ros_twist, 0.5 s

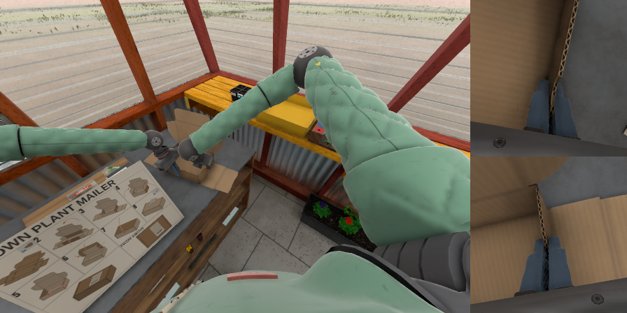R 676 8 857, 36 -26 -89, -58 -82 1, 3. L 668 160 831, -22 -30 -93, -82 57 2, 3. Base. Head -13 47. Camera 138 -14 1479, 66 -15 -74, -22 -98 0

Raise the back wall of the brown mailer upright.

right_twist: {linear: {x: -0.004, y: 0.001, z: -0.006}, angular: {x: -0.02, y: -0.03, z: 0.01}}
right_gripper: {position: 0.003}
left_twist: {linear: {x: -0.002, y: 0.002, z: 0.003}, angular: {x: 0.02, y: 0.01, z: -0.02}}
left_gripper: {position: 0.000}
cmd_vel: {linear: {x: 0.000, y: 0.000}, angular: {z: 0.000}}
head: {pan: 0.00, tilt: 0.00}
